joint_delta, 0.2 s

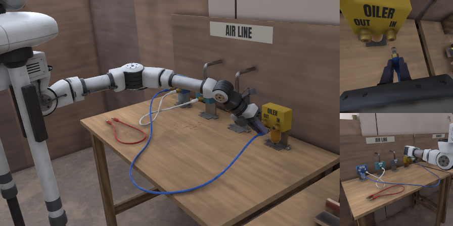R joints 19 93 101 62 105 47 -79, 751 -613 113, 38 -53 -76, -30 -85 44, 14. Torso joints 688. Camera -365 -1060 680, 73 58 -37, 60 -80 -8

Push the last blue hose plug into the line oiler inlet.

R505497497484493499514486
